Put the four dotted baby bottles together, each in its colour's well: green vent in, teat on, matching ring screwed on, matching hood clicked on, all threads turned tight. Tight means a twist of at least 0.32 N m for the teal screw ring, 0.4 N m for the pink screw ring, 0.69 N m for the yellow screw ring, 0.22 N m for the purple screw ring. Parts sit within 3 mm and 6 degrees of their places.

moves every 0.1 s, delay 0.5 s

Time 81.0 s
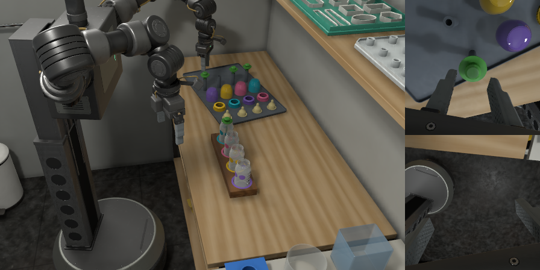C538 R477674479500600501549500413110e428595441 L504733689500600500467500405042e456641718

L501518500
L500510500
hold
hold
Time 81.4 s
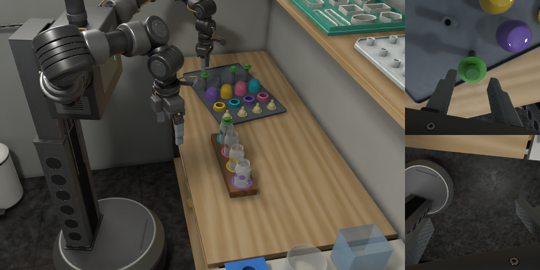C538 R477674479500600501549500413110e428595441 L504736689500600500467500405042e456641717

L500500500500500500476
L500500500
hold
hold
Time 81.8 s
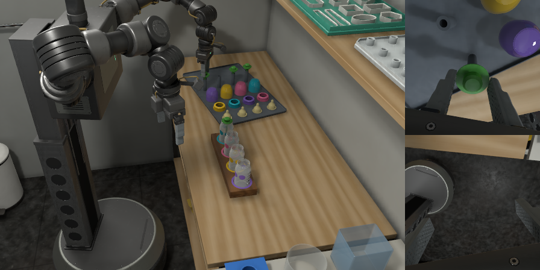C538 R477674479500600501549500413110e428595441 L504742689500600500467500405042e458645717

hold
hold
hold
L500500500500500500495
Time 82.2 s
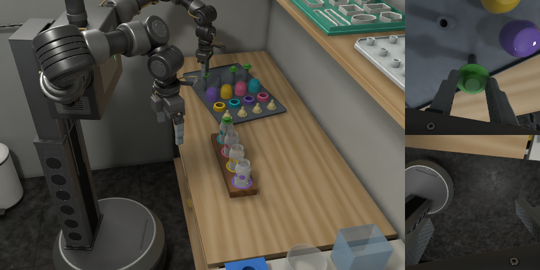C538 R477674479500600501549500413110e428595441 L504742689500600500467500405024e458645717

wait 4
L500489500
L500476500
L500460500
L499451499
L499449499
L500454497e495473497
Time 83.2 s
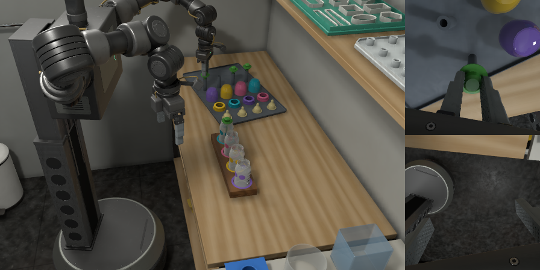C538 R477674479500600501549500413110e428595441 L504742689500600500467500405022e458645717

L502465489e501475493
L504475478e509479488
L506483463e518480480
L508487451500500500500e525476471
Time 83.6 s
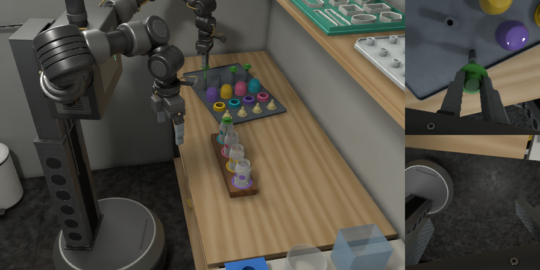C538 R477674479500600501549500413110e428595441 L504728689500600500467500405022e455639718

L509490443e529479467
L509491440e530484465
L509493441500499500500e530488463
L509495441e529490460
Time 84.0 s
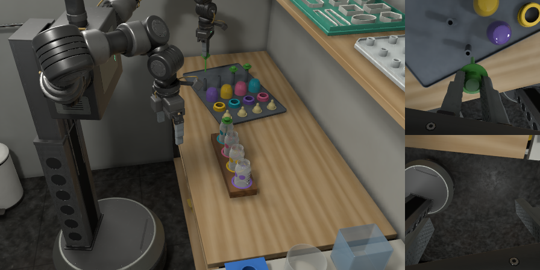C538 R477674479500600501549500413110e428595441 L505713685500600500468500405022e455630716

L509495441e528491458
L509495442e526493457
L509495440e524493454
L509496441e522495452
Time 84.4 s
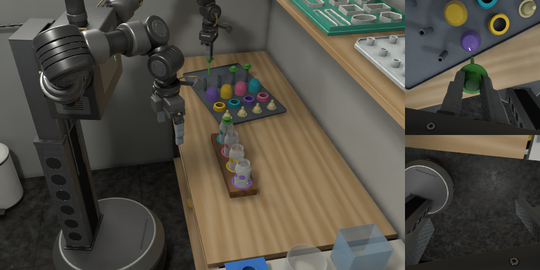C538 R477674479500600501549500413110e428595441 L509709664500600500468500405022e466622704

L509496440e519495450
L509495441499499500500
L509496442
L509496441
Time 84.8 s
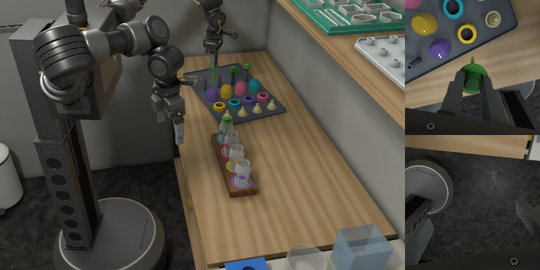C538 R477674479500600500549500413110e428595441 L514706638500600501469501405022e481618682

L509497441500500499500
L509498441
L509498441
L509498441
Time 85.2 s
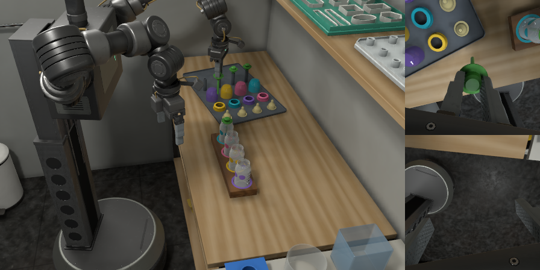C538 R477674479500600501549500413110e428595441 L519705615500600500469500405022e489617662

L509500441
L509502443500499500500
L508505449
L506508459
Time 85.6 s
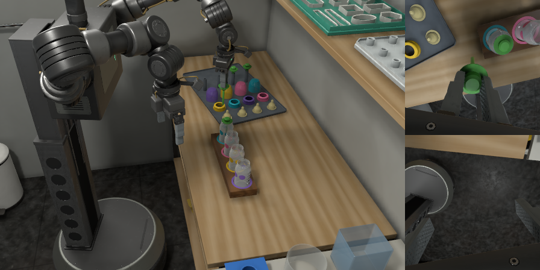C538 R477674479500600500549500413110e428595441 L523704591500600500469500405022e492618639

L504513474
L503514488
L502510497
hold
